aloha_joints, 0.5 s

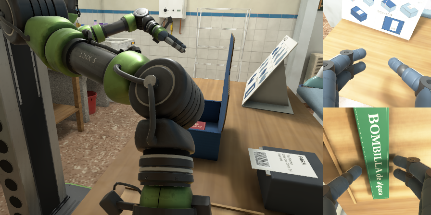R joints 25 35 47 -36 -60 -99, 650 -539 892, 18 1 -98, -1 100 1, 48, tips 0 -33 145, 12 32 146, -12 33 146. L joints 36 -19 127 60 -79 47, 487 339 1064, 83 18 -54, 21 -98 -1, 34, tips 0 26 146, 12 -25 147, -12 -25 146. Torso joints 740. Base. Camera 666 -734 1206, -22 90 -37, 97 25 3
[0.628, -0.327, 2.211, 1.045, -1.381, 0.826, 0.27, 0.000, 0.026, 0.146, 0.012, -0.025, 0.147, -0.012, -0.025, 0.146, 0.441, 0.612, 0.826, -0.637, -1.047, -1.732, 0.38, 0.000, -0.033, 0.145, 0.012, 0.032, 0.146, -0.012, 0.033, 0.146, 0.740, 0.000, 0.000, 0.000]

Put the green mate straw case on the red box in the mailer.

[0.627, -0.327, 2.210, 1.045, -1.380, 0.825, 0.27, 0.000, 0.026, 0.145, 0.012, -0.025, 0.147, -0.012, -0.025, 0.147, 0.438, 0.625, 0.788, -0.653, -1.035, -1.715, 0.29, 0.000, -0.025, 0.145, 0.012, 0.026, 0.147, -0.012, 0.025, 0.146, 0.740, 0.000, 0.000, 0.000]
